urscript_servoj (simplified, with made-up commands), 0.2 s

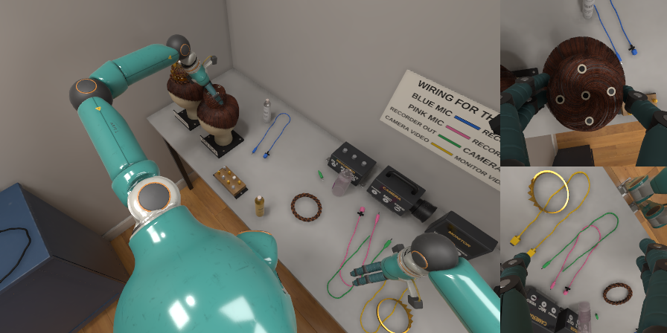R joints 77 75 -60 127 94 -91 -70, 360 -225 215, 0 0 -100, -77 64 0, 126, tips 0 -75 146, 12 74 147, -12 74 147. L joints 92 109 -90 85 -65 65 -109, 441 584 283, 34 -8 -94, -20 -98 1, 82, tips 0 52 146, 12 -47 147, -12 -48 147. Torso joints 479. Base. Camera 38 -101 948, 35 43 -84, 74 -68 -4
right: servoj([1.3499, 1.3054, -1.0409, 2.2174, 1.6396, -1.5804, -1.2255])
right: rq_move(0)
right: set_thumb([0.000, -0.075, 0.146])
right: set_index([0.012, 0.074, 0.147])
right: set_middle([-0.012, 0.074, 0.147])
left: servoj([1.5992, 1.8980, -1.5715, 1.4868, -1.1348, 1.1311, -1.9062])
left: rq_move(90)
left: set_thumb([0.000, 0.052, 0.146])
left: set_index([0.012, -0.047, 0.147])
left: set_middle([-0.012, -0.048, 0.147])
set_torso([0.479])
set_base([0.000, 0.000, 0.0000])

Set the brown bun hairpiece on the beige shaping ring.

right: servoj([1.3505, 1.3045, -1.0410, 2.2169, 1.6395, -1.5810, -1.2253])
left: servoj([1.5937, 1.8963, -1.5747, 1.4868, -1.1322, 1.1239, -1.9094])
left: rq_move(95)
left: set_thumb([0.000, 0.050, 0.146])
left: set_index([0.012, -0.046, 0.147])
left: set_middle([-0.012, -0.047, 0.147])
